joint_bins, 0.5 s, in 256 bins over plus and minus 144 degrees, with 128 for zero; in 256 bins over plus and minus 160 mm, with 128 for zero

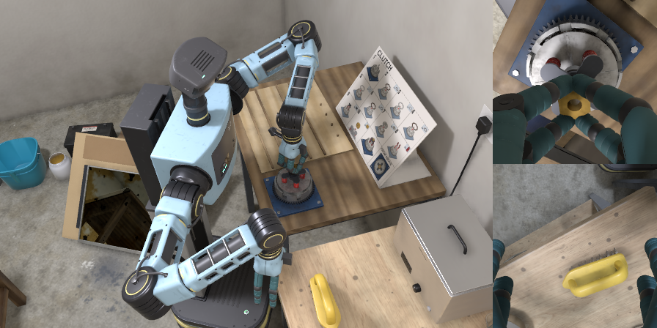R joints -6 93 33 123 -72 110 127, 340 -360 252, 0 0 -100, 0 100 0, 112, tips 19 -66 131, 19 66 131, -19 66 131, -19 -66 131. L joints 115 39 -104 135 -75 79 154, 303 88 145, 0 0 -100, 46 89 0, 0, tips 19 4 131, 19 -7 131, -19 -7 131, -19 7 131. Torso joints 701. Base. Camera 511 -887 1335, -23 61 -76, 96 26 -8

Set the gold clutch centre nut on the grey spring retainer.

128 128 128 128 128 128 128 255 128 128 128 128 128 128 128 128 128 128 128 128 128 128 127 128 127 128 128 0 128 128 128 128 128 128 128 128 128 128 128 128 128 128 128 128
